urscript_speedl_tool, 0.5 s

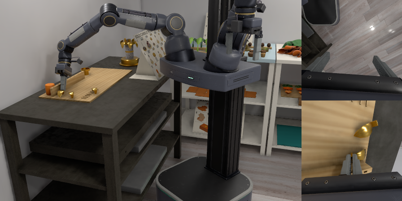R -479 541 1643, -5 89 -46, -10 -46 -88, 4. L 305 253 1101, 0 100 0, 54 0 -84, 110. Base. Camera 581, -1 35 94, 100 3 0

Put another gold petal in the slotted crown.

speedl(in_tool([0.006, 0.009, -0.067, 0.02, -0.02, 0.05]), a=5) # right
rq_move(255) # right
speedl(in_tool([0.000, 0.000, 0.000, 0.00, 0.00, 0.00]), a=5) # left
rq_move(0) # left
set_base([0.000, 0.000, 0.000])
